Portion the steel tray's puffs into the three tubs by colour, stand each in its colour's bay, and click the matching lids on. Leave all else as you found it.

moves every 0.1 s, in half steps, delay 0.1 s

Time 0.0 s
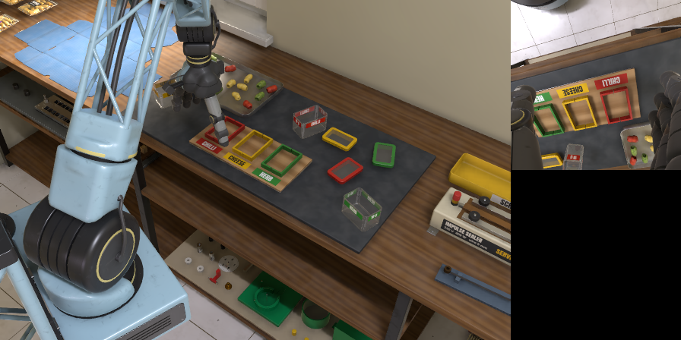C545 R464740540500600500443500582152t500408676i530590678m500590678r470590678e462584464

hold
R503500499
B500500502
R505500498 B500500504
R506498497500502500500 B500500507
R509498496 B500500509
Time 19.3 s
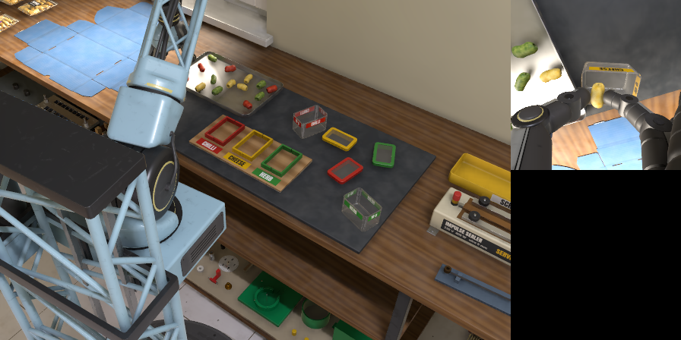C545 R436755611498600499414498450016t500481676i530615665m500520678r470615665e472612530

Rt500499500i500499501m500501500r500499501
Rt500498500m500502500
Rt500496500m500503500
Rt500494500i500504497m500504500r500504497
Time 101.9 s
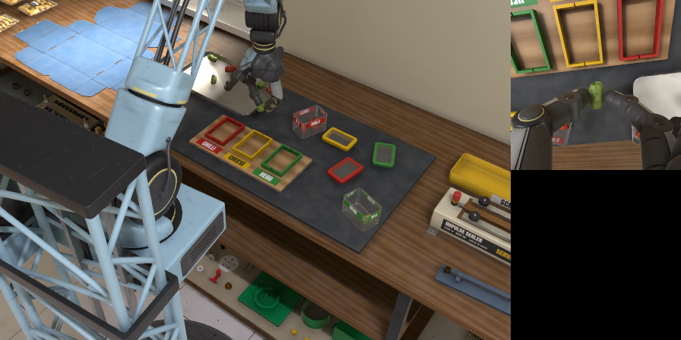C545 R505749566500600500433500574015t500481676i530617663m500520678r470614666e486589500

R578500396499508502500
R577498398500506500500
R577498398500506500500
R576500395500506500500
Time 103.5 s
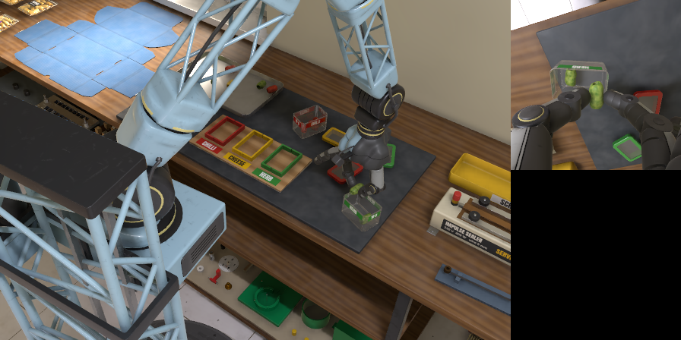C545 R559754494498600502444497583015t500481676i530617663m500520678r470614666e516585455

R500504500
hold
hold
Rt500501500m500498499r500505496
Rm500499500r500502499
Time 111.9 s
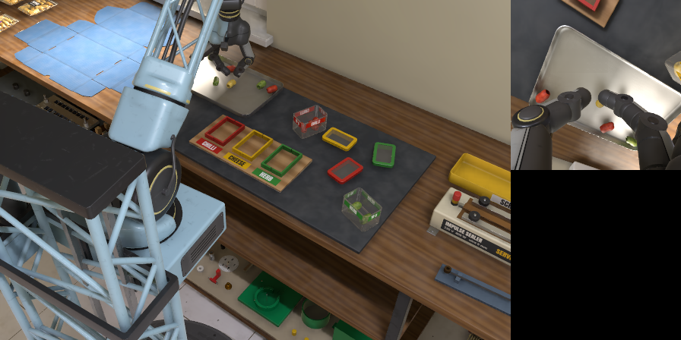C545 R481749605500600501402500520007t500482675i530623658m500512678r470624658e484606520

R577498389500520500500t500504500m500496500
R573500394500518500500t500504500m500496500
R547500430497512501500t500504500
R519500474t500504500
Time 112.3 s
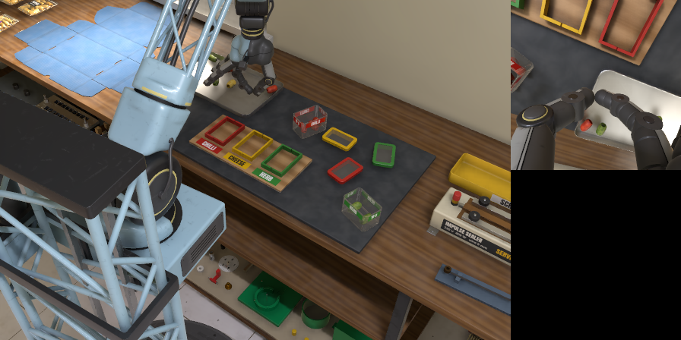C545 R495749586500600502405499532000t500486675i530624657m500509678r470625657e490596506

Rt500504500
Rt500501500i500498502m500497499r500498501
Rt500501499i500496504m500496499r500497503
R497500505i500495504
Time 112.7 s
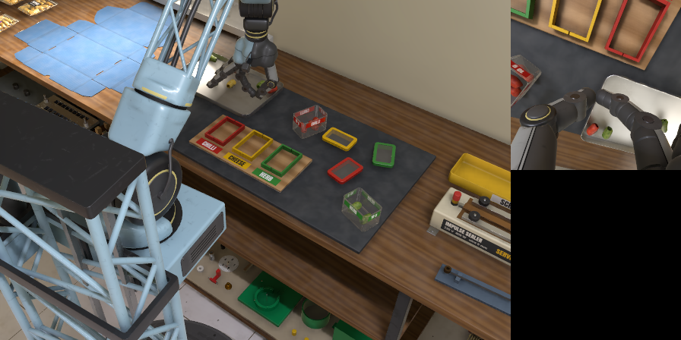C545 R497749582499600500406499534000t500488676i530624658m500508678r470623658e491595505

R485500519500496500500t500496500i500498502m500503500r500500501
R473500538500490500500t500488500i500503497m500514500r500501499
R460500558500488500500t500484500i500508493m500519500r500502498
R448500576500488500500i500505496
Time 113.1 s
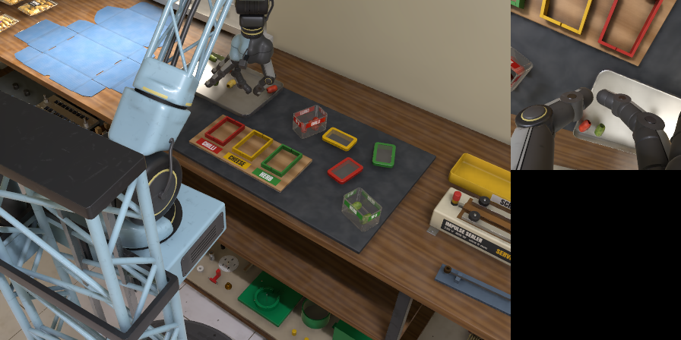C545 R493749588499600500405499530009t500482676i530620661m500514678r470622659e491596507

R436500590500486500500i500505496r500504497
R428502602501484498500i500501499
R426502605501484498500r500502498
R427502604503486499500i500501499
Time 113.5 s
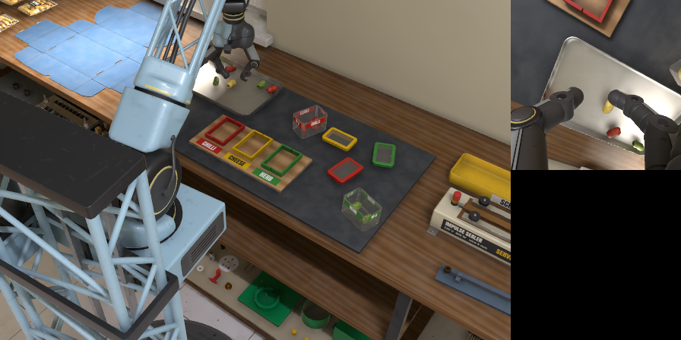C545 R480749607500600500402500520032t500471676i530624658m500527678r470624657e485604518

R432508598502486501500
R441520584502486501500
R457536563501486498500
R475544539503488499500
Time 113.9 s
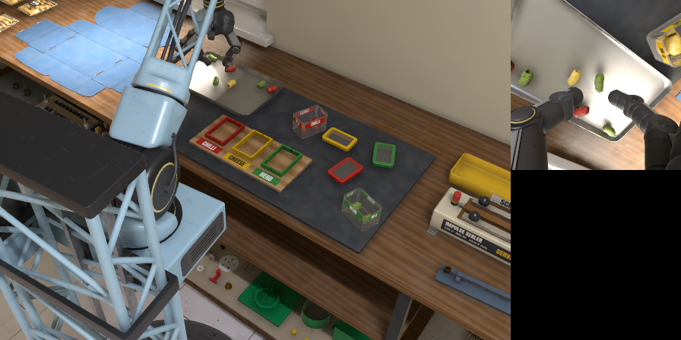C545 R466752626499600499401499510033t500471676i530623658m500527678r470625657e479617531

R488540518503492499500
R497528505502494501500
R497512501
R501504498
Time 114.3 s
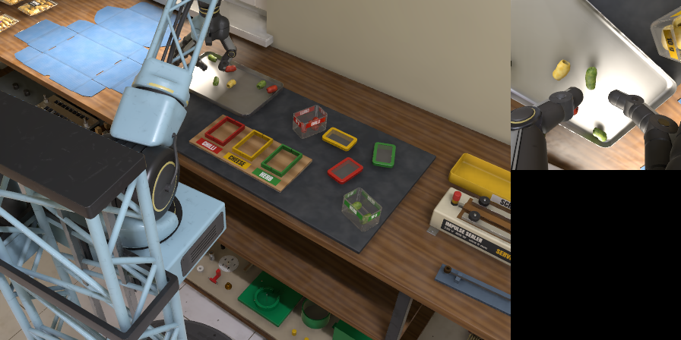C545 R464760630500600499400500504033t500471676i530623658m500527678r470625657e477624536

hold
hold
R504514493501502498500
R507532488500506496500
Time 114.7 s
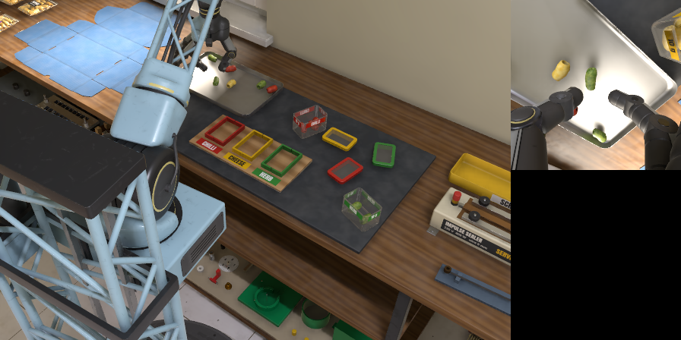C545 R464760630500600500400500504033t500471676i530623658m500527678r470625657e477625536

R507546488
R506548494499504497500
R503536495
R499522497
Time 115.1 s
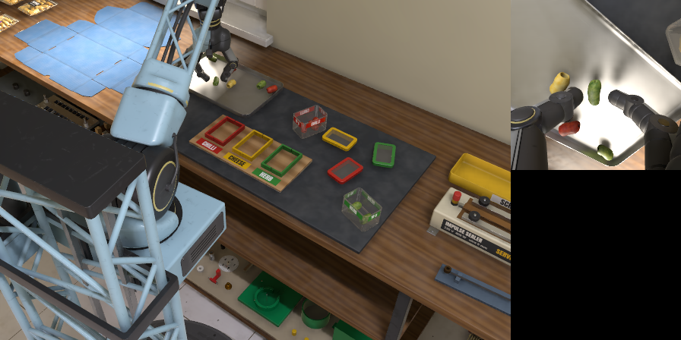C545 R465769628502600499400502507033t500471676i530623658m500527678r470625657e476628538

R500508500
hold
hold
hold
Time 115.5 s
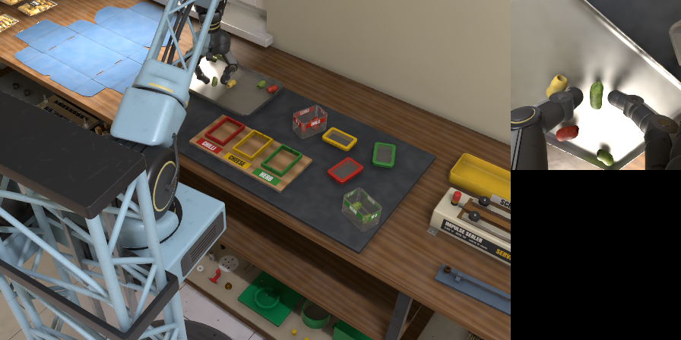C545 R465770628502600500400502507032t500471676i530623658m500526678r470625657e476629539

Rm500502501
hold
hold
hold
Rt500502500i500501499m500500501
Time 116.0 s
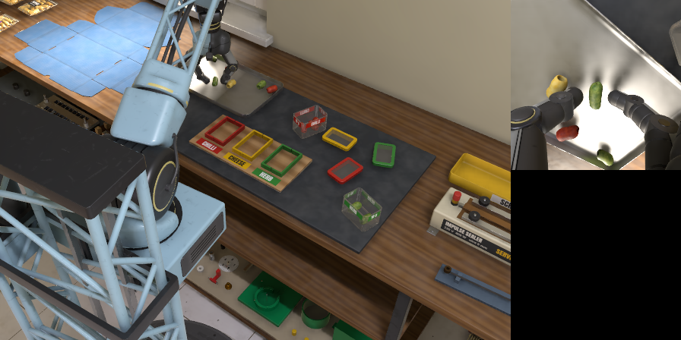C545 R465770628502600500400502507032t500471676i530623658m500526678r470625657e476629539

R501502498t500505500m500496501
hold
Rt500505500i500502498m500495500
R503504499t500505500m500494500
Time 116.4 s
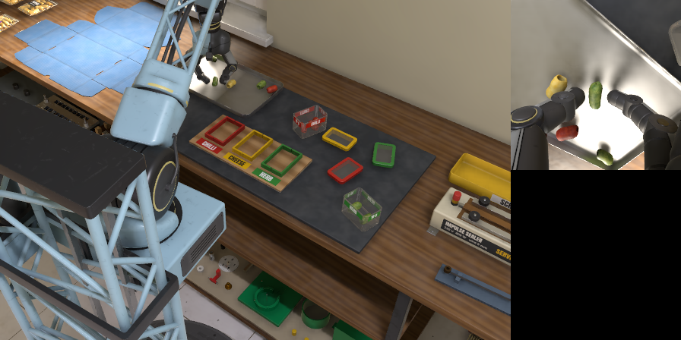C545 R465770628502600500400502507027t500474676i530623659m500525678r470625657e476629539

Rt500505500m500495500
Rt500505500m500495500
Rt500505500m500495500
Rt500505500m500495500
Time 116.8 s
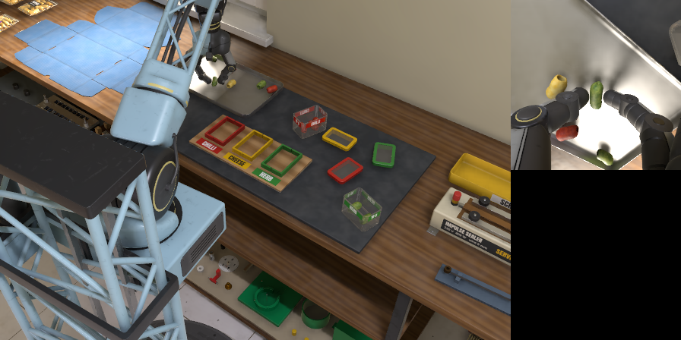C545 R465770628502600500400502507017t500479676i530622659m500519678r470625657e476629539

Rt500501500m500499500
Rt500501499i500501499m500498499r500498502
R501498498i500499500r500495504
R501488498i500499501
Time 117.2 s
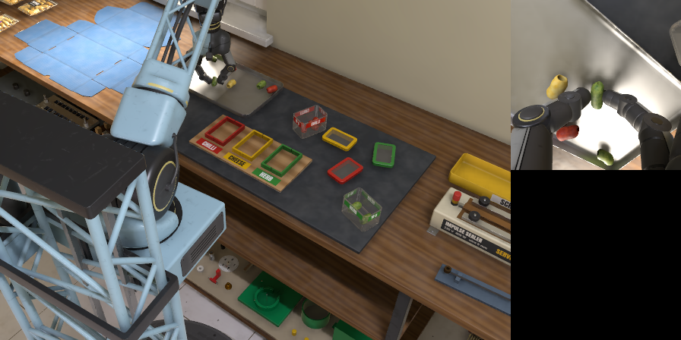C545 R465770628502600500400502507014t500481676i530622660m500518678r470624658e476629539

R500470500t500502499m500497499r500496503
R503448499i500502499r500497503
R507428490500504500500
R518418475500510500500
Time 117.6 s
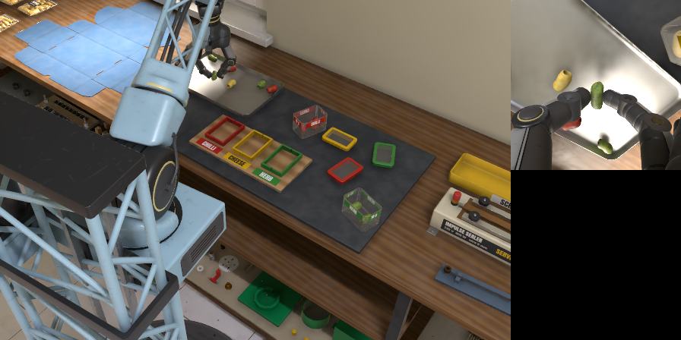C545 R465763627502600500400502508014t500481676i530620661m500518678r470619662e476625537

R538428446500514500500i500498501r500501499
R558448417499514502500i500497503
R571474400499516502500
R575490393499516502500
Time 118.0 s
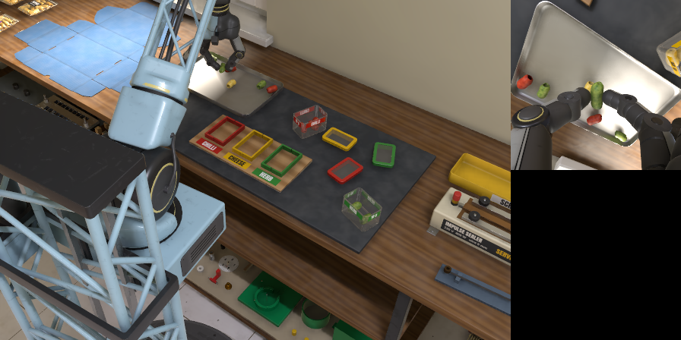C545 R472750617502600500401502516014t500481676i530618662m500518678r470617663e479611526

R573500392499516502500i500500499
R573500392499518502500i500502498
R576500391499520502500i500501499
R576500391499520502500i500499501
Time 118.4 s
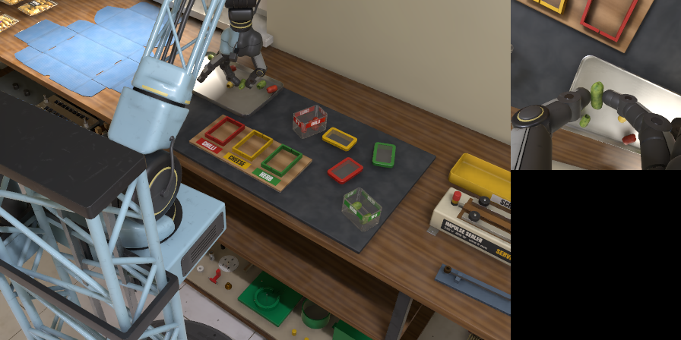C545 R490749592501600500404501530014t500481676i530618662m500518678r470617664e486599513

R575498393499520502500
R573498392497520501500
R573500392497520501500
R575500393500520500500
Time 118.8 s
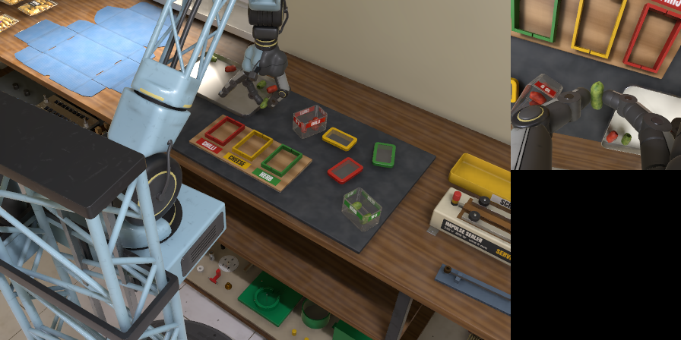C545 R506749569500600500410500543014t500481676i530616664m500518678r470617664e493591499

R576500391500522500500
R573498392499522502500
R573500392499520502500
R575500393500520500500
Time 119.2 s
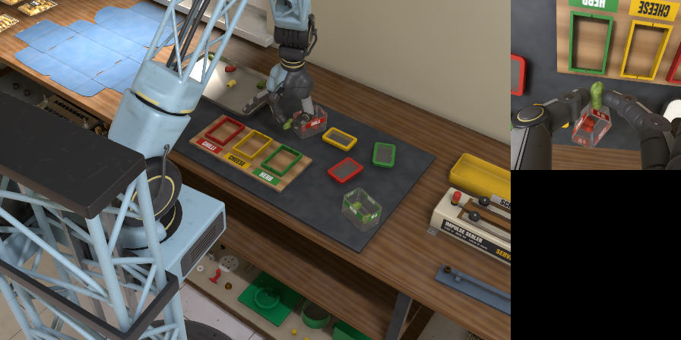C545 R522749547499600501418499557014t500481676i530616664m500518678r470617664e498586486

R575500393500520500500
R575500393499520502500
R575500393499520502500
R573500392500520500500
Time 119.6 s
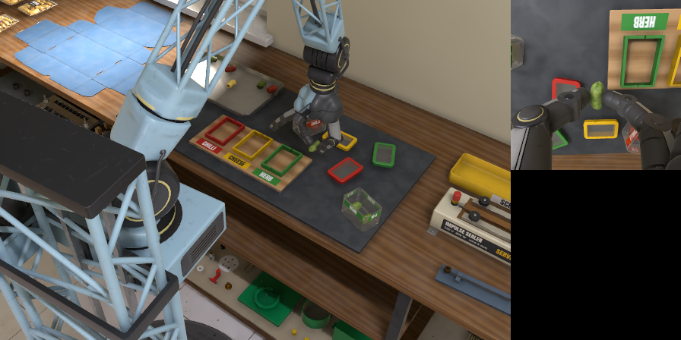C545 R536749527499600501425498567014t500481676i530616664m500518678r470617664e505583473

R573500392498518499500
R573500394498516499500
R569504401500516500500
R560510412500516500500
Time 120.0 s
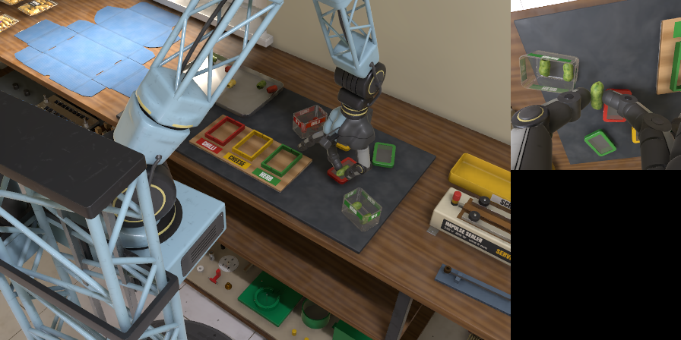C545 R553749502499600502436498577014t500481676i530616664m500518678r470617664e510582459

R546524431500514500500
R531534455500512500500
R517530477498508499500
R507522490
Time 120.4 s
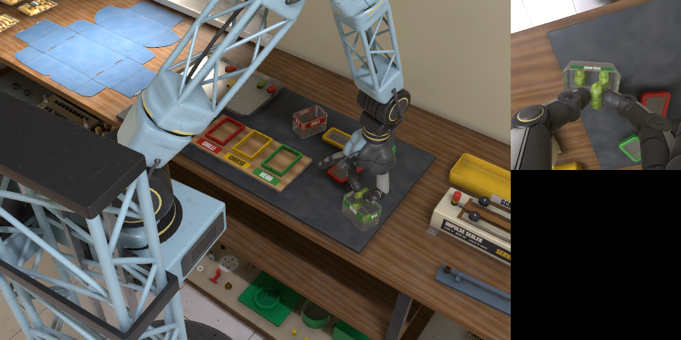C545 R562755490498600502444497583014t500481676i530616664m500518678r470617664e517585452

R501512498
hold
hold
hold
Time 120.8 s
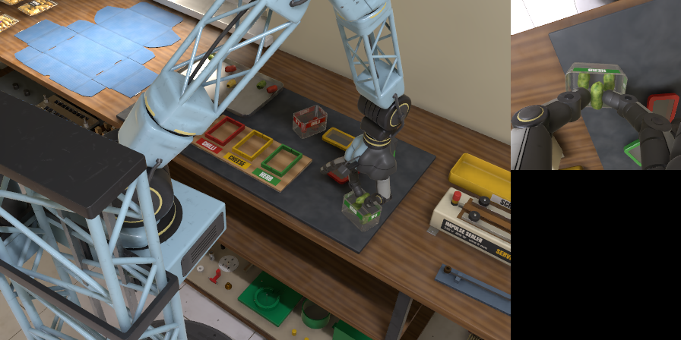C545 R562757489499600502444498583014t500481676i530616664m500518678r470617664e519587453

hold
Rt500501500r500502498
Rm500499500r500501499
Rt500499500m500501500r500501500
hold
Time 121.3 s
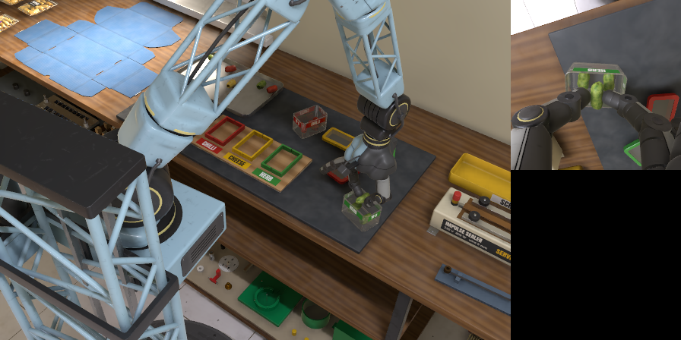C545 R562757489499600501444498583014t500481676i530616664m500518678r470615665e519587453

Rt500499500m500501500
Rt500498500m500501500r500501500
Rt500496500m500503500r500498502
Rt500495500i500502498m500504500r500502499
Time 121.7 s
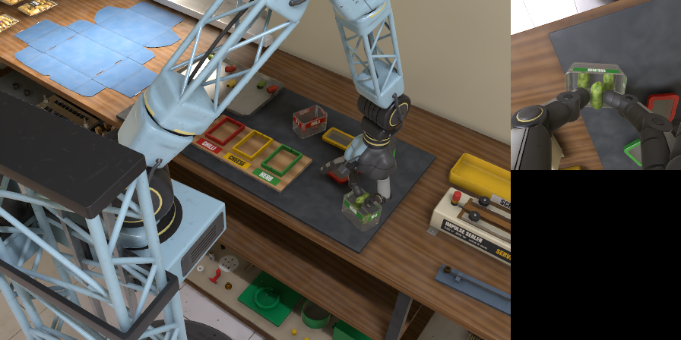C545 R562757489499600501444498583016t500480676i530616664m500519678r470617664e519587453

Ri500505496r500505496
Rt500497500i500507495
R499498502i500506495
R496482507t500495500m500504500r500505496
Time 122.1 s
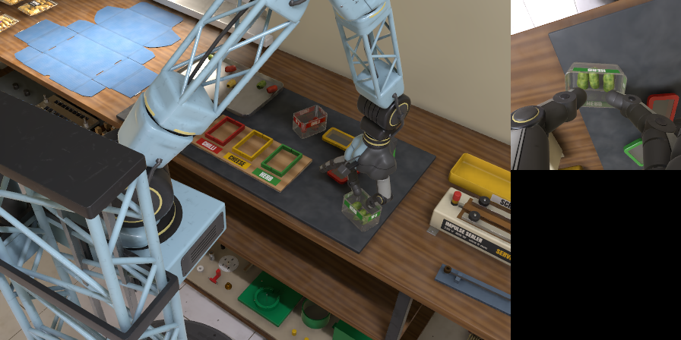C545 R562757489499600501444498583024t500475676i530621660m500523678r470619662e519587453

R489466517i500502498
R475462539i500504496r500503497
R460472562500498500500
R449484588500496500500i500505496
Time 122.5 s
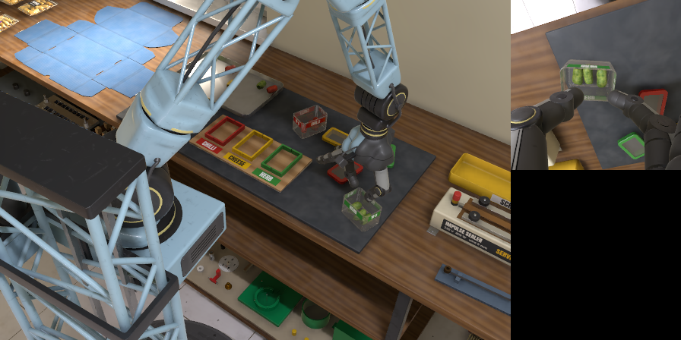C545 R560751493499600502444498583032t500471676i530621660m500526678r470623658e514584454

R437494600500494500500i500503497
R434498607500494500500i500503497
R433500609500494500500
R433500609500494500500
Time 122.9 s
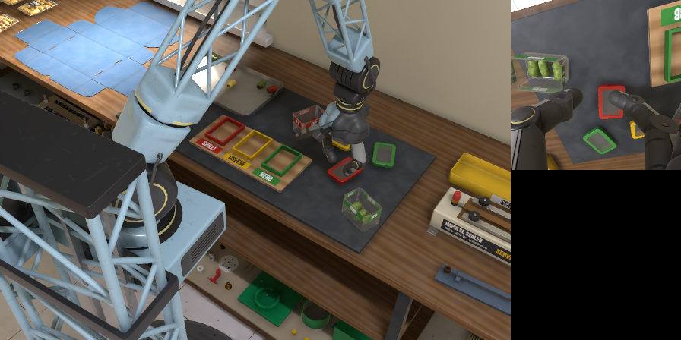C545 R549749510499600501442498581033t500471676i530624658m500527678r470624657e508582465

R434502607500492500500
R434500607500492500500
R435500608500494500500
R434500607500494500500
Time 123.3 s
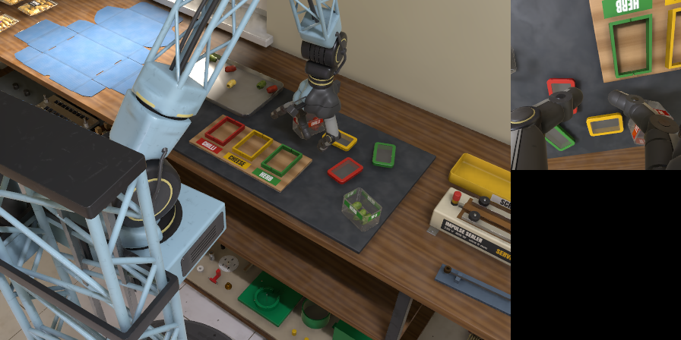C545 R533749535500600501437499578033t500471676i530625657m500527678r470624657e502584479

R434500607500492500500
R434500607500492500500
R433500609501492498500
R433500609501492498500e462524566
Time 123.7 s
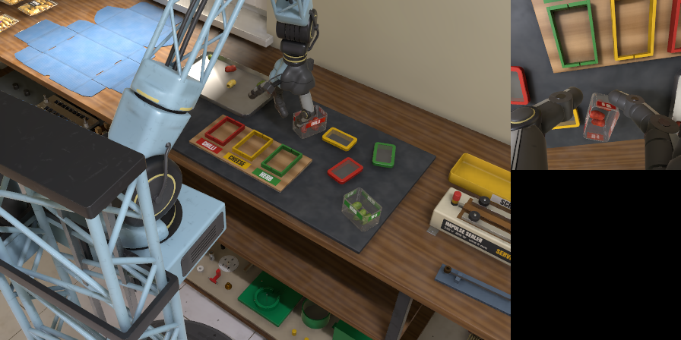C545 R519749558500600500434500575033t500471676i530625657m500527678r470624657e496588492

R434498607500492500500e463528564
R434500607500492500500e467532562
R435500608501494498500
R434500607501494498500
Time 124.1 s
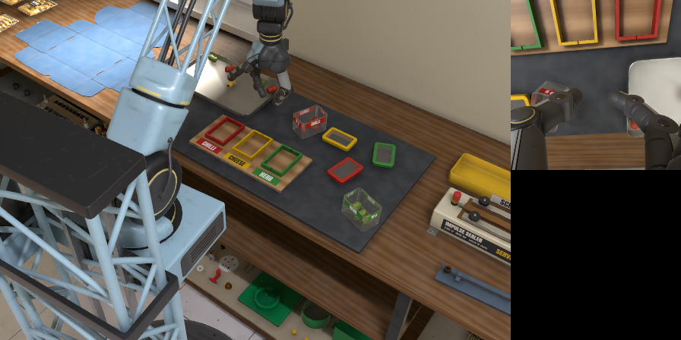C545 R505749580500600499429501571033t500471676i530625657m500527678r470624657e488594506

R434500607500492500500
R434502607500492500500
R436502607501494498500
R437508600501494498500
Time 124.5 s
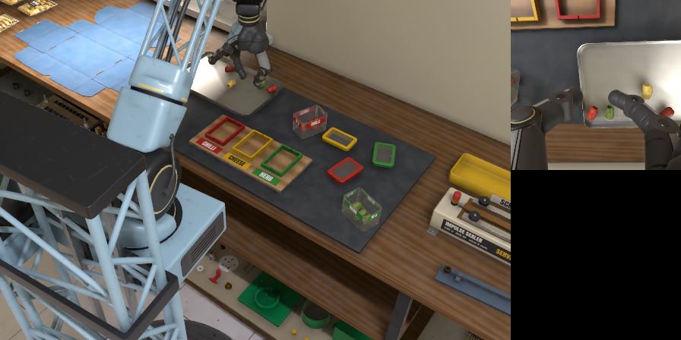C545 R491749603501600498426502567033t500471676i530625657m500527678r470624657e482603519

R445518591
R460534567502496501500
R473544542503494499500
R487542520
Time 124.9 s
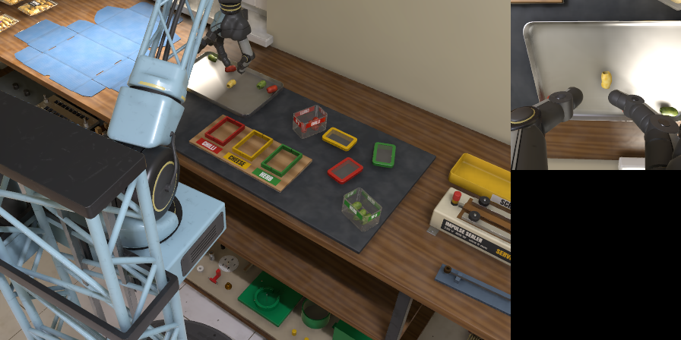C545 R479753622501600498424503565033t500471676i530625657m500527678r470624657e475615531

R496530507
R500516500
R501504498
hold
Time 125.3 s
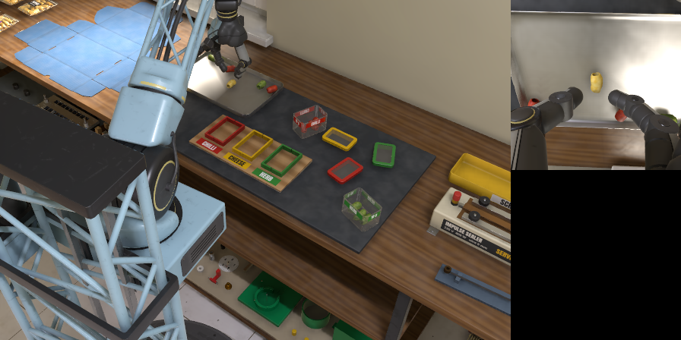C545 R478760624502600499423502563033t500471676i530625657m500527678r470624657e474620534

hold
R500516500
R500534500
R501548498
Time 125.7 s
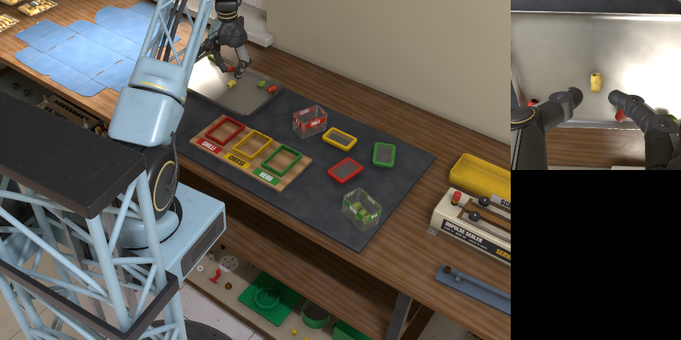C545 R478761624502600499423502563033t500471676i530625657m500527678r470624657e474620534

R501546498
R498534499
R498522499
R500508500
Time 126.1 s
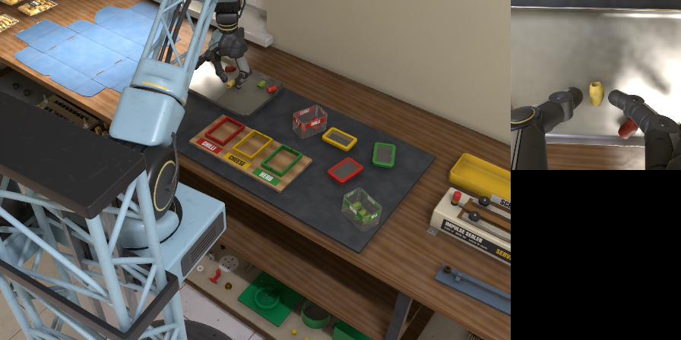C545 R478770624502600499423502563033t500471676i530625657m500527678r470624657e475626537

hold
Rm500501501
hold
Rt500502500m500500501
Rt500505500m500497501
Rm500496501
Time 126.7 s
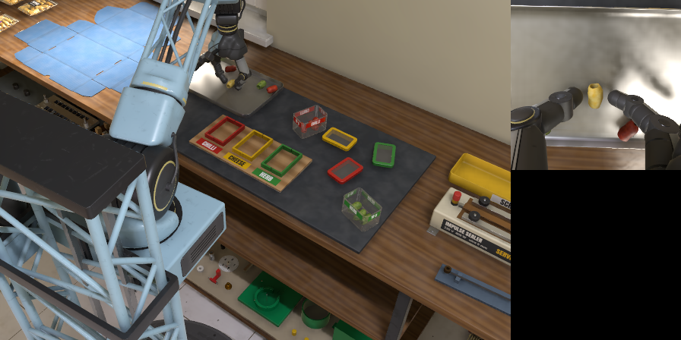C545 R477770625502600499423502563032t500471676i530625657m500526677r470624657e475626538

Rt500505500
Rt500505500m500495500
Rt500505500m500495500
Rt500505500m500495500
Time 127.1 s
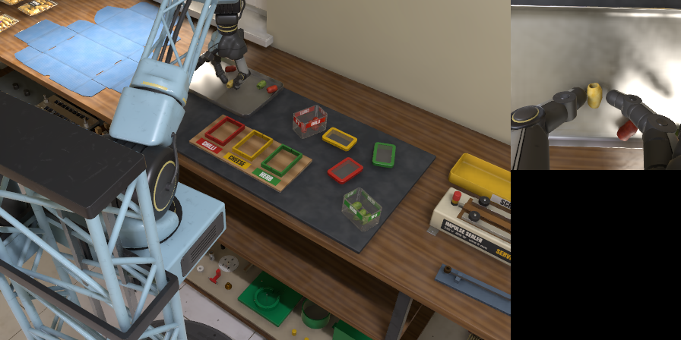C545 R477770625501600500423501563024t500476676i530625657m500523678r470624657e475626538

Rt500505500m500496500
Rt500505500m500496500
Rt500501500i500499501m500498500
R501504498t500501499i500496503m500498499r500497503
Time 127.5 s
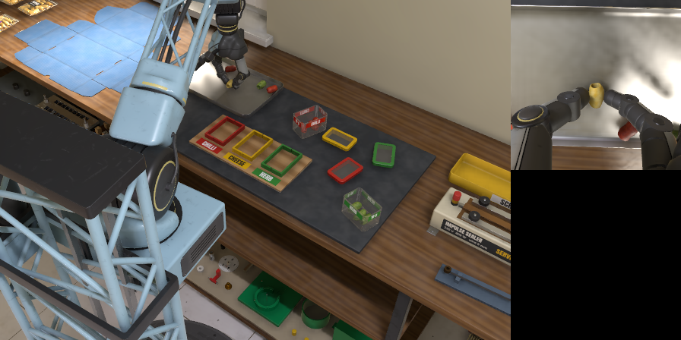C545 R478770625502600499423502563016t500481676i530625657m500520678r470624657e475626538

R501500498i500494505r500495504
R501492498t500502499i500494505m500497499r500494505
R501474498r500497503
R498454499499496502500i500497502r500497502
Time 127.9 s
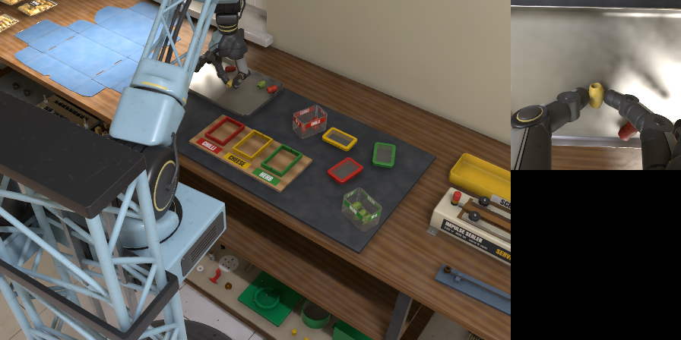C545 R478769624502600499423502563016t500480676i530619661m500520678r470619661e475626537

R492434498499484502500
R483424493500470500500
R452424484502458501500
R424440473501450503500
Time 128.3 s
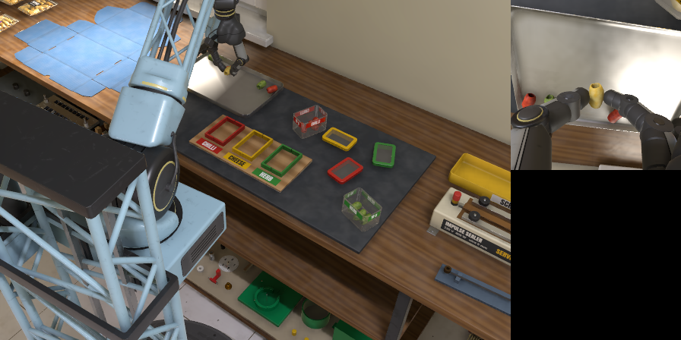C545 R475755623502600500414502551016t500480676i530617663m500520678r470617663e475618533

R402466466499446502500
R394488461499444502500
R387498460499442502500
R392500461498440504500
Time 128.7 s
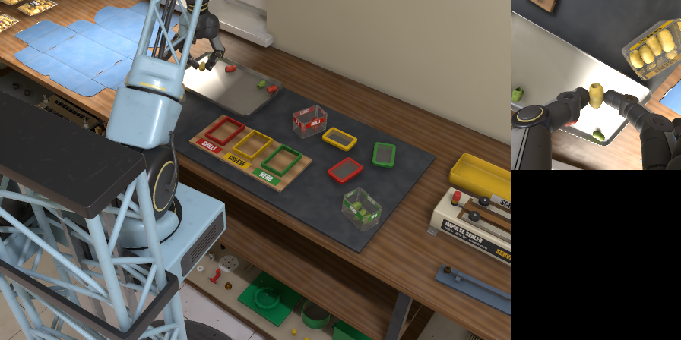C545 R454749616501600501401500513016t500480676i530617663m500520678r470617663e471609527

R397504463498442504500
R410510468498444504500
R431520477499448502500
R452528484499454502500
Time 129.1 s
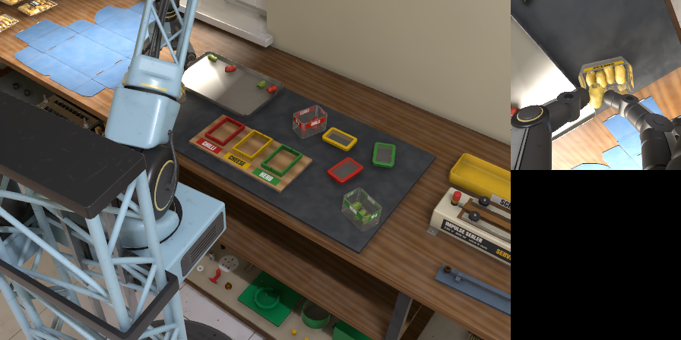C545 R434751609499600500404499471016t500480676i530617663m500520678r470617663e467607527

R473528490498466504500
R488520496498476504500
R499510497
R501504498502496501500
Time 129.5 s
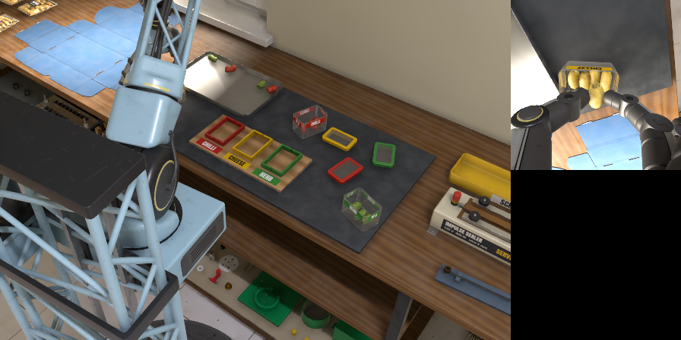C545 R429755607498600499413498451016t500481676i530617663m500520678r470617663e468610530

hold
hold
Rt500501500i500500501
Ri500500501m500499500
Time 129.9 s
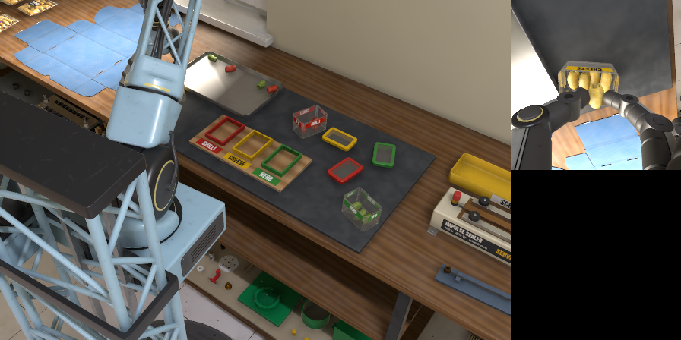C545 R429756607498600499414498449016t500481676i530617663m500520678r470617663e468610529

Rt500499500i500499500m500501500
Ri500500499
Rt500499500m500501500
Rt500498500i500501499m500501500
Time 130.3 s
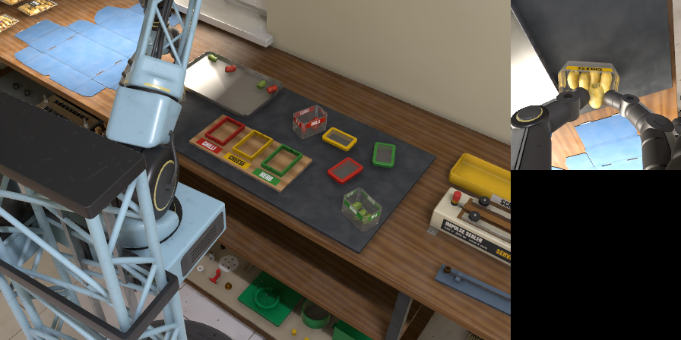C545 R429756607498600499414498449018t500480676i530616663m500521678r470617663e468610529

Rt500497500m500503500
Rt500495500i500501500m500504500r500501499
Rt500495500i500504497m500503500r500505497
Ri500505496r500506495
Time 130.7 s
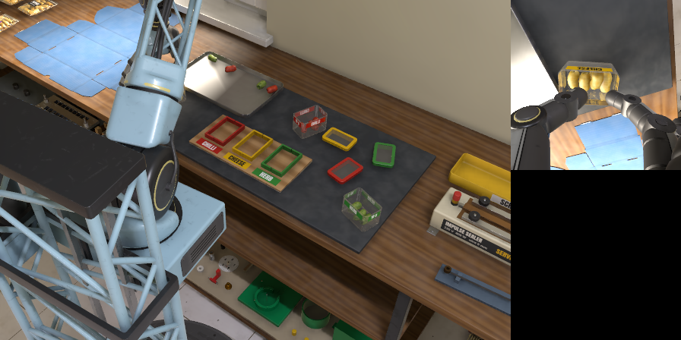C545 R429756607498600499414498449024t500476676i530618662m500524678r470617663e468610529

R500496500i500505496r500506496
R503484506t500497500i500504497m500501500
R511472517t500498500r500502498
R523470537i500501499m500501500r500501499
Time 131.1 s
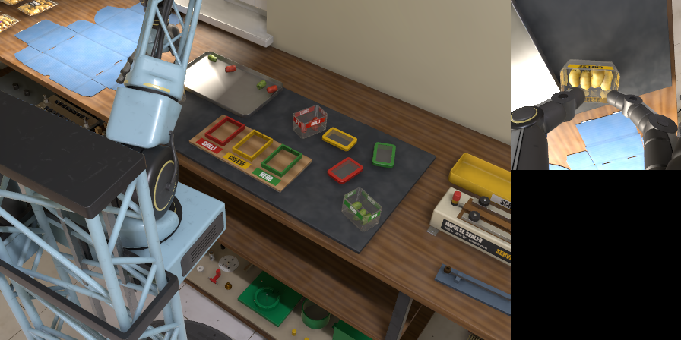C545 R430754608498600499414498449029t500473676i530624657m500525678r470624658e468610529

R535476557m500501500
R548486576499498497500
R557494589
R560500596501498498500
